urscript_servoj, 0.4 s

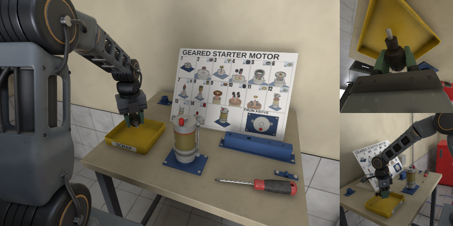R joints -9 17 110 0 53 147, 471 62 75, -1 0 -100, 66 -75 0, 38. Torso joints 408. Base. Camera -63 -289 471, 80 32 -51, 34 -94 -6
servoj([-0.1504, 0.3023, 1.9263, -0.0021, 0.9183, 2.5725])
rq_move(153)
set_torso([0.408])
set_base([0.000, 0.000, 0.0000])

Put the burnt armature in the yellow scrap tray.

servoj([-0.1551, 0.3213, 1.9420, 0.0024, 0.8825, 2.5753])
rq_move(255)
set_base([0.000, 0.000, -0.0003])
